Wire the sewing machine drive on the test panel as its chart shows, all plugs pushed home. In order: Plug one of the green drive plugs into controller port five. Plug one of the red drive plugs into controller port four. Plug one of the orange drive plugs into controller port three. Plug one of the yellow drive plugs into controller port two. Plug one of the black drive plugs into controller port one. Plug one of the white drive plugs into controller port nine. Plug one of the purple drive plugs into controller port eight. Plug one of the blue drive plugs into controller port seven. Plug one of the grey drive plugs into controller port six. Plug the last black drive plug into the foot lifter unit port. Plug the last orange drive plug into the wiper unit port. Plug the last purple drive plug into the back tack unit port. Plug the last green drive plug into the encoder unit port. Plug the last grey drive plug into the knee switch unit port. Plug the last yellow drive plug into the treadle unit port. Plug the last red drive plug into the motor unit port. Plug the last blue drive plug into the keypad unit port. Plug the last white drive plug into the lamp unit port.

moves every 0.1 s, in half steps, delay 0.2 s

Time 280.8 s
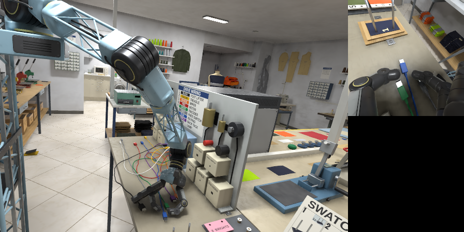C514 R506644418482571432402487512025t500475658i530625657m500523661r470624657e469504412

Rt500503500m500496499
R500498500t500505500m500494499
hold
R500498500t500504500m500495500
Rt500503500m500495500
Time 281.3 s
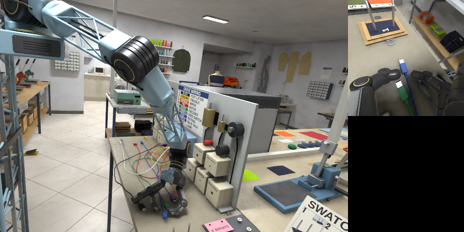C514 R506643418483571432402487512021t500477658i530625657m500521660r470624657e469503412

Rt500503500
Rt500503500m500495500
Rt500504500m500495500
Rt500502499m500495498r500500501
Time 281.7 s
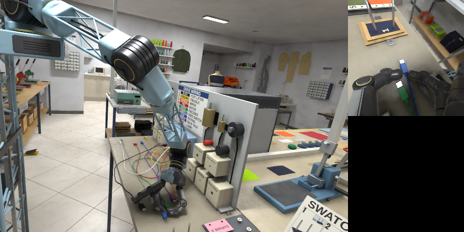C514 R506643417483571432402487512011t500481658i530625657m500515660r470624657e469503412

R500498500t500509494i500497503m500485490r500496504
R500492500t500515490i500493506m500476482r500493506
R500484500t500517488i500492507m500474480r500493506
R500474500t500519488i500492506m500472481r500492506
